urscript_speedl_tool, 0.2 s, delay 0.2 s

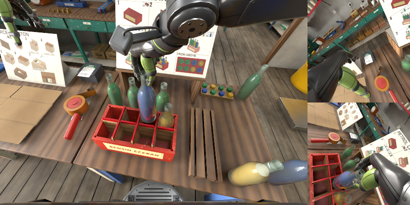R -25 253 287, 0 100 0, -60 0 80, 18, tips 15 29 124, 24 62 126, 6 62 125, -10 43 55, -22 42 51. L -386 184 423, 0 100 0, 1 0 -100, 96, tips 15 12 123, 21 -106 124, 4 -106 125, -13 -107 122, -28 -104 102. Base. Head 0 52. Camera 600, 0 79 62, 100 0 0

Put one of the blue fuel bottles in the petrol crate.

speedl(in_tool([0.001, -0.002, 0.027, 0.00, 0.00, 0.00]), a=5) # right
rq_move(245) # right
set_thumb([0.000, 0.000, 0.000]) # right
set_index([0.000, 0.000, 0.000]) # right
set_middle([0.000, 0.000, 0.000]) # right
set_ring([0.000, 0.000, 0.000]) # right
set_little([0.000, 0.000, 0.000]) # right
speedl(in_tool([0.000, 0.000, 0.000, 0.00, 0.00, 0.00]), a=5) # left
rq_move(0) # left
set_thumb([0.000, 0.000, 0.000]) # left
set_index([0.000, 0.000, 0.000]) # left
set_middle([0.000, 0.000, 0.000]) # left
set_ring([0.000, 0.000, 0.000]) # left
set_little([0.000, 0.000, 0.000]) # left
set_base([0.000, 0.000, 0.00])
set_head([0.00, 0.00])
